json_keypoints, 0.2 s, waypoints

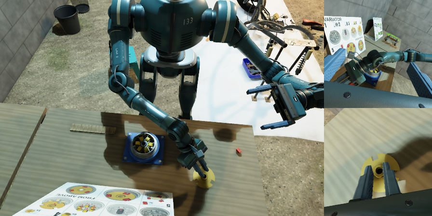R 607 170 909, 42 56 -72, 79 -62 -1, 18. L 485 290 1186, 28 -96 -7, -94 -28 18, 110. Base. Camera 858 13 1703, -55 -3 -83, -9 100 2
{"right": {"points": [556.4, 103.4, 995.3, 592.0, 181.9, 909.7, 622.0, 158.4, 909.1]}, "left": {"points": [451.7, 404.9, 1194.4, 423.6, 271.3, 1197.5, 546.1, 308.3, 1174.4]}, "base": [0.0, 0.0, 0.000]}

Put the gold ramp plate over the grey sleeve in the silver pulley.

{"right": {"points": [554.7, 96.7, 978.6, 591.5, 180.9, 899.1, 622.2, 158.3, 898.5]}, "left": {"points": [451.7, 404.7, 1194.4, 423.6, 271.2, 1197.6, 546.1, 308.2, 1174.5]}, "base": [-0.6, 0.0, 0.000]}
